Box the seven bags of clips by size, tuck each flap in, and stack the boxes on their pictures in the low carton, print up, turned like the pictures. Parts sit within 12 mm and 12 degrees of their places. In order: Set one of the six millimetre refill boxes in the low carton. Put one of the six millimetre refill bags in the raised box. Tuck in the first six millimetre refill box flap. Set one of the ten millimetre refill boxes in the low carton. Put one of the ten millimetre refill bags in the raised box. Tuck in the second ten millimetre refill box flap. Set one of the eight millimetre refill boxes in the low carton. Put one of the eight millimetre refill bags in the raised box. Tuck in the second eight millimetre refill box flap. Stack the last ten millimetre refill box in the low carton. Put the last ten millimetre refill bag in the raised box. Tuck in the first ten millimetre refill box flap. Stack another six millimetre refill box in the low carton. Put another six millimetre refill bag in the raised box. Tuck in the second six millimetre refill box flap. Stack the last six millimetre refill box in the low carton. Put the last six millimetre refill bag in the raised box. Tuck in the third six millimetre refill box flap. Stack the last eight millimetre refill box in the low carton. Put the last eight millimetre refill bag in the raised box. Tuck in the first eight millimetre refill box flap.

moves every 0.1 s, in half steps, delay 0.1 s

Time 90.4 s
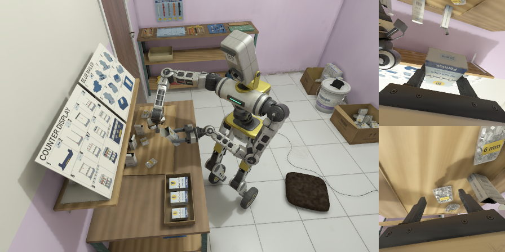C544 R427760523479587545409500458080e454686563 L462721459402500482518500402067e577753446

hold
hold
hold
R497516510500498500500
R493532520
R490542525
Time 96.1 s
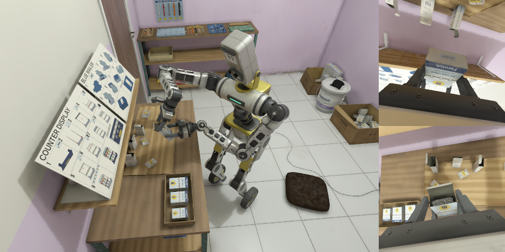C544 R446707468451587491481500598066e453668542 L451721469402500482518500402067e566748451

hold
hold
R497494498501500491500
R492486497504500481460
R485478497508500464460
R478474497509500453460
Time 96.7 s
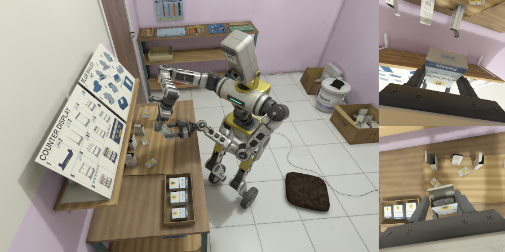C544 R444705468460591493481499598046e453668542 L451721469402500482518500402067e566748451

R470482494509500450489
R466498493508500454500
R461514492505502465500
R463528493505502476500
R476536495502500487500
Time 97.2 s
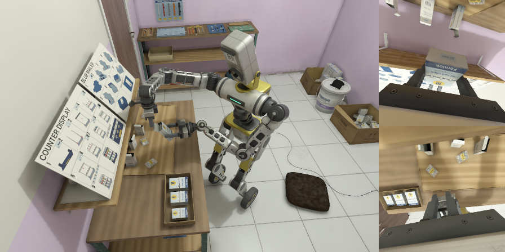C544 R436704466500600500481500598020e453669534 L451721469402500482518500402067e566748451

R494538498502500494500
R512520504
R525498506
R530480506
R533474506
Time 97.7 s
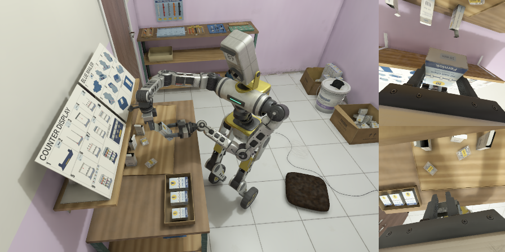C544 R437709466504600501481500598020e452672533 L451721469402500482518500402067e566748451

R535484505
R539496508
R533510506
R522518503
hold
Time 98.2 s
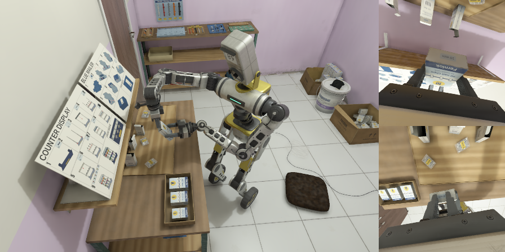C544 R446708468504600501481500598020e452671536 L451721469402500482518500402067e566748451

R502506501
hold
hold
R493488500
R486476500500500500524 L500498497
R478474507500502503500 L502504487
